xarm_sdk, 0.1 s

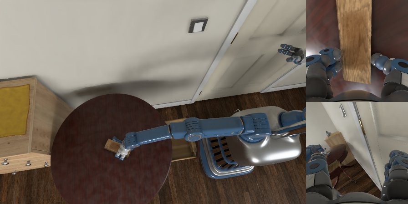R 393 -113 1055, 39 92 -7, 82 -38 -43, 115, tips 0 -72 116, 15 70 117, -15 70 117. L 54 897 763, -4 39 -92, 85 -47 -23, 53, tips 0 37 110, 14 -37 114, -15 -42 113. Camera -98 735 1890, 36 -6 -93, -16 -99 0
right.set_servo_cartesian([392.5, -113.4, 1055.4, -99.2, -64.4, -14.5])
right.set_gripper_position(850)
right.move_thumb(0.0, -71.6, 115.8)
right.move_index(15.3, 70.4, 117.4)
right.move_middle(-15.3, 70.4, 117.4)
left.set_servo_cartesian([54.2, 896.7, 763.0, -166.0, -18.4, 56.8])
left.set_gripper_position(396)
left.move_thumb(0.0, 36.7, 110.0)
left.move_index(14.5, -37.2, 113.7)
left.move_middle(-15.5, -41.5, 113.0)

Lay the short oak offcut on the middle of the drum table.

right.set_servo_cartesian([392.7, -112.8, 1055.4, -99.3, -64.4, -14.5])
left.set_servo_cartesian([54.5, 896.7, 760.4, -165.8, -18.5, 56.8])
left.set_gripper_position(543)
left.move_thumb(0.0, 50.2, 117.0)
left.move_index(15.0, -46.7, 117.7)
left.move_middle(-15.5, -48.5, 117.0)
